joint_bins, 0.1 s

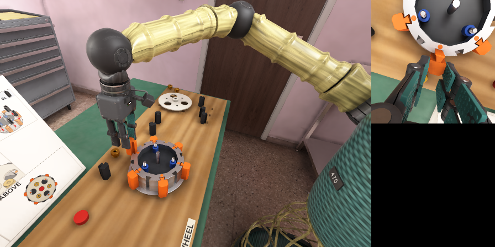R joints 109 18 76 90 109 83 -116, 760 76 116, -1 0 -100, -6 100 0, 22. Torso joints 509. Camera 518 389 463, 18 -78 -60, -95 -30 10

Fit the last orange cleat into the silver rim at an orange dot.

127 128 127 129 127 126 129 0 128
